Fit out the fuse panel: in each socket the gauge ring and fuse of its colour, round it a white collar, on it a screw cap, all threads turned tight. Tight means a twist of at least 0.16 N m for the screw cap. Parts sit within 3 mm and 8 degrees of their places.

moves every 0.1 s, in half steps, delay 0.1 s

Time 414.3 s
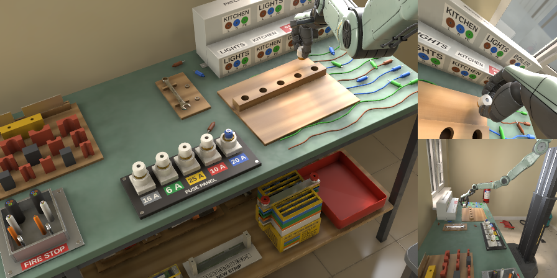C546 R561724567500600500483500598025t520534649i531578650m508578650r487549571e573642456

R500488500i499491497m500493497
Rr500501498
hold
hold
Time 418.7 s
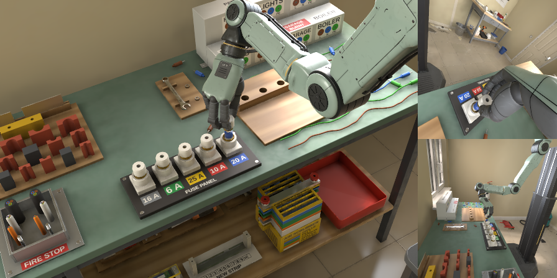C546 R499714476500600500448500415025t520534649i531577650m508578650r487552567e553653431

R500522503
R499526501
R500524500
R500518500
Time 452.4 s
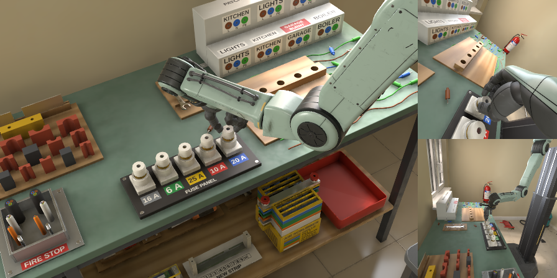C546 R498721477500600501592500540019t526538648i531575649m507578649r487551567e543656413

Rt501500500i500501500m499500500
Rt501500500m500501500
Rt500500499i500501500
R504506496497502500500m500501500
Rt499499500i500501500m500502500
R503506497499490499500t499497500i500504500m500504500
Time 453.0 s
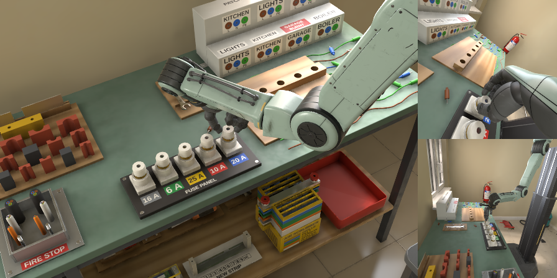C546 R498721477500600501592500539024t527536647i531577650m507580650r487551567e543656413

R501508496499474499500t499497500m500502500
R501508496499450501500i499503500
R501504499499428501500t499499500i499500500m500499500
R503502500500418500500t500501500i500499500
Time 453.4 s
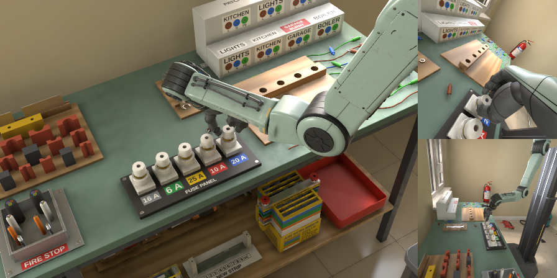C546 R498722476500600500578500562030t526533647i531581650m507583650r487551567e552660407

R501500499501416501500
R501500499501430501500
R500500500501452501500
R500500500501474501500
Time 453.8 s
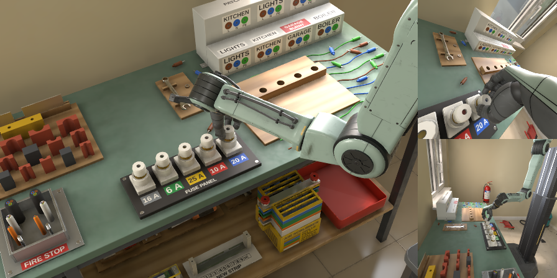C546 R499722476501600500535500594029t526533648i531580650m507582650r487551567e565663399

R500502500500490500500
hold
R500500500
Rt493497501i499500500m501500500r500498506
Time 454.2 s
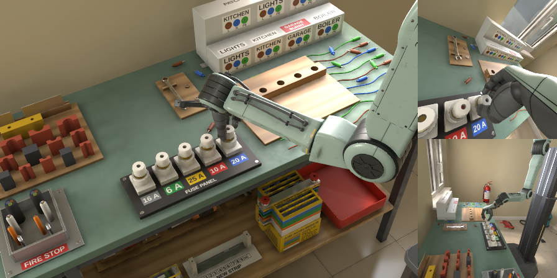C546 R499722476500600500527500596029t526533648i531580650m507582650r487551567e566663398

Rt493496501i500497500m501497500r500497513
Ri500496500m501496500r500498511
Ri500501500m500496500
Rm500496500
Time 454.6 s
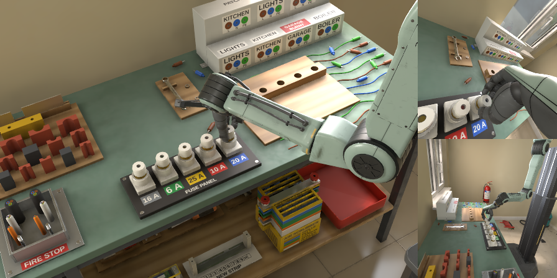C546 R499722476500600500527500596031t520529649i531579650m508579650r487548579e566663398

R500500500500512500500t500508499i499496499m500497499r500500499
R500500500500530500500t501520496i499489498m500492497r500500497
R499500499500552500500t502527492i498486496m499489495r500500496
R499500499500574500500t503524492r500500496
